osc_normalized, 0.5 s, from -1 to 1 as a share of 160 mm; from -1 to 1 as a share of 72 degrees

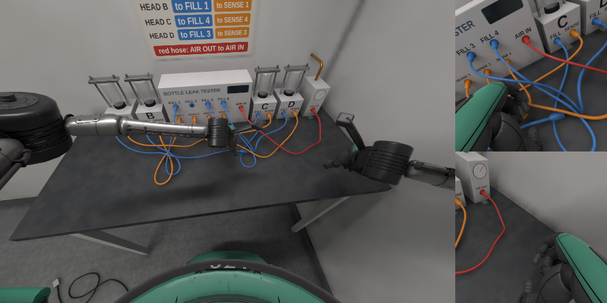R 394 -325 949, 33 19 -93, 49 -87 0, 13, tips 17 27 107, 17 67 108, 6 43 75, -10 40 66, -21 39 59. L 492 -24 899, 3 -25 -97, -99 -13 0, 13, tips 17 -27 106, 17 -67 108, 6 -43 74, -10 -41 66, -21 -39 60. Base. Head 0 47. Camera 109 -1 1350, 63 0 -78, 0 -100 0

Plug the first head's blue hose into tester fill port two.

[0.000, 0.000, 0.000, 0.000, 0.000, 0.000, 0.72, 0.000, 0.000, 0.000, 0.000, 0.000, 0.000, 0.000, 0.000, 0.000, 0.000, 0.000, 0.000, 0.000, 0.000, 0.000, 0.031, -0.019, -0.083, 0.000, 0.000, 0.000, 0.80, 0.003, -0.012, 0.001, 0.000, 0.022, -0.007, 0.000, 0.000, 0.000, 0.000, 0.000, 0.000, 0.000, 0.000, 0.000, 0.000, 0.000, 0.000, 0.000, 0.000]
